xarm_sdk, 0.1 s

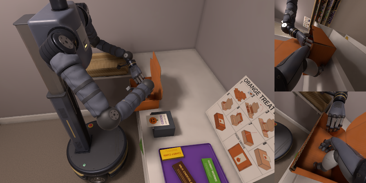R 415 -68 819, 0 -6 -100, 1 100 -6, 50, tips 15 14 125, 21 80 125, 4 79 125, -13 80 121, -28 82 109. L 414 98 822, 51 -19 -84, 6 98 -19, 12, tips 15 -36 122, 20 -63 125, 4 -63 123, -13 -62 121, -27 -64 109. Base. Camera 344 -847 1602, 3 74 -67, 100 -7 -3
right.set_servo_cartesian([414.7, -68.4, 819.1, -176.6, 0.3, 179.6])
right.set_gripper_position(447)
right.move_thumb(15.2, 14.1, 124.6)
right.move_index(20.9, 79.8, 125.1)
right.move_middle(4.0, 79.3, 125.0)
right.move_ring(-12.5, 79.8, 121.5)
right.move_little(-27.6, 81.5, 109.4)
left.set_servo_cartesian([413.8, 98.5, 822.3, -167.3, 31.0, -176.9])
left.set_gripper_position(102)
left.move_thumb(15.0, -36.3, 121.9)
left.move_index(20.5, -62.8, 124.6)
left.move_middle(3.7, -62.8, 123.4)
left.move_ring(-12.7, -61.7, 121.2)
left.move_little(-27.3, -64.2, 109.0)
base.move(0.0, 0.0, 0.0)

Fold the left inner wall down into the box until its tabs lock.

right.set_servo_cartesian([413.0, -72.1, 809.9, -175.0, 0.0, 179.7])
right.set_gripper_position(457)
right.move_thumb(15.3, 14.1, 124.9)
right.move_index(21.5, 82.0, 125.7)
right.move_middle(4.0, 79.3, 125.1)
right.move_ring(-12.5, 79.9, 121.5)
right.move_little(-27.4, 81.2, 109.4)
left.set_servo_cartesian([415.4, 98.5, 821.3, -167.1, 30.9, -176.8])
left.set_gripper_position(0)
left.move_thumb(18.0, -54.3, 115.4)
left.move_index(20.5, -47.0, 119.1)
left.move_middle(4.7, -56.9, 121.9)
left.move_ring(-11.7, -57.8, 120.2)
left.move_little(-27.3, -63.1, 109.0)
base.move(-0.1, 0.0, 0.0)
